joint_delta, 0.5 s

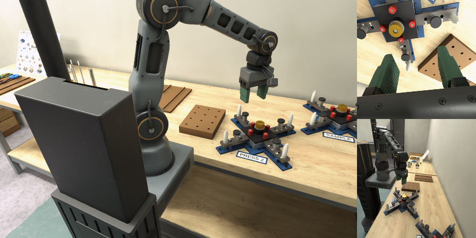R joints 43 6 112 0 63 89, 339 -262 1073, 0 1 -100, -74 67 1, 60. Torso joints 515. Base. Camera -430 -374 1465, 74 40 -54, 45 -89 -5

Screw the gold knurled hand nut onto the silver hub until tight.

done
